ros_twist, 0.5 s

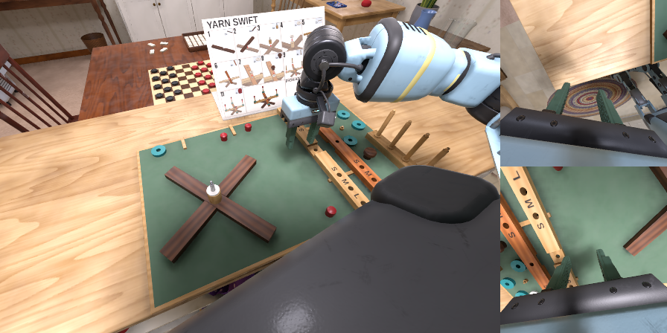R 451 -337 904, 0 0 -100, 20 98 0, 48. L 415 354 1026, 0 0 -100, -63 -77 0, 50. Base. Head -30 51. Camera 192 -38 1268, 54 -32 -78, -51 -86 0

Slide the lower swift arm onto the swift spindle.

right_twist: {linear: {x: 0.000, y: -0.139, z: -0.078}, angular: {x: 0.00, y: 0.00, z: 0.13}}
right_gripper: {position: 0.048}
left_twist: {linear: {x: 0.000, y: 0.000, z: 0.000}, angular: {x: 0.00, y: 0.00, z: 0.00}}
left_gripper: {position: 0.050}
cmd_vel: {linear: {x: 0.000, y: 0.000}, angular: {z: 0.000}}
head: {pan: 0.00, tilt: 0.00}
